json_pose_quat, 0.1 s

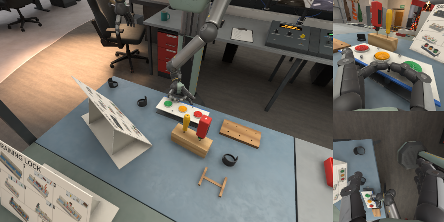R 444 -276 317, 0 1 -100, -100 -1 0, 126, tips 0 -73 145, 23 71 147, 0 71 147, -23 71 147. L 647 202 64, 88 47 -7, 47 -88 2, 2, tips 0 12 129, 23 -87 142, 0 -8 131, -23 -78 145. Base. Camera 1344 444 759, -62 -28 -73, -44 90 2
{"right": {"position": [0.444, -0.276, 0.317], "rotation": [0.001, -0.709, 0.705, 0.003], "gripper": 0.126, "thumb": [0.000, -0.073, 0.145], "index": [0.023, 0.071, 0.147], "middle": [0.000, 0.071, 0.147], "ring": [-0.023, 0.071, 0.147]}, "left": {"position": [0.647, 0.202, 0.064], "rotation": [0.158, -0.709, -0.185, -0.662], "gripper": 0.002, "thumb": [0.000, 0.012, 0.129], "index": [0.023, -0.087, 0.142], "middle": [0.000, -0.008, 0.131], "ring": [-0.023, -0.078, 0.145]}, "base": [0.000, 0.000, 0.000]}

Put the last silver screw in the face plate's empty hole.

{"right": {"rotation": [0.001, -0.709, 0.705, 0.002]}, "left": {"position": [0.647, 0.202, 0.062], "gripper": 0.000, "thumb": [0.000, 0.009, 0.127], "index": [0.023, -0.089, 0.140], "middle": [0.000, -0.001, 0.127]}}
